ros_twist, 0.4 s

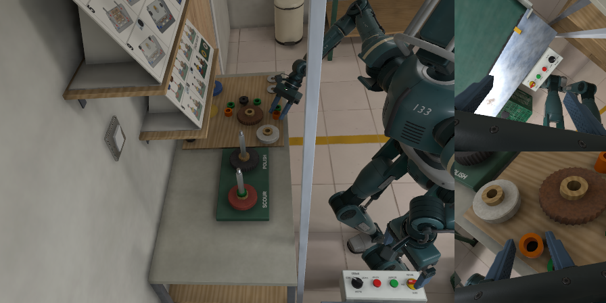R 342 -435 829, 65 27 -71, 38 -93 -1, 48. L 349 360 1012, 0 0 -100, 0 -100 0, 110. Base. Camera 781 654 1906, -13 -66 -74, -94 31 -12

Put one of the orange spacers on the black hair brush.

right_twist: {linear: {x: 0.000, y: 0.001, z: -0.001}, angular: {x: 0.00, y: 0.00, z: 0.00}}
right_gripper: {position: 0.005}
left_twist: {linear: {x: 0.000, y: 0.000, z: 0.000}, angular: {x: 0.00, y: 0.00, z: 0.00}}
left_gripper: {position: 0.110}
cmd_vel: {linear: {x: 0.000, y: 0.000}, angular: {z: 0.000}}
